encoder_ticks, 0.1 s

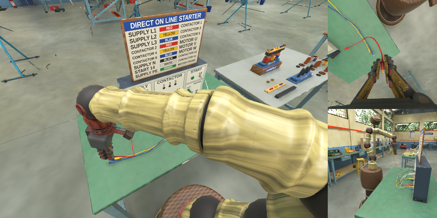R joints -33 -21 21 110 5 62 -29, 358 242 299, 8 15 -99, -87 50 1, 12. Torso joints 170. Base. Head -25 46. Camera 44 159 803, 63 -30 -72, -43 -90 0
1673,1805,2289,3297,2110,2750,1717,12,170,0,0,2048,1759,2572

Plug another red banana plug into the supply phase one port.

1759,1831,2292,3276,2089,2732,1814,6,170,0,0,2048,1760,2572
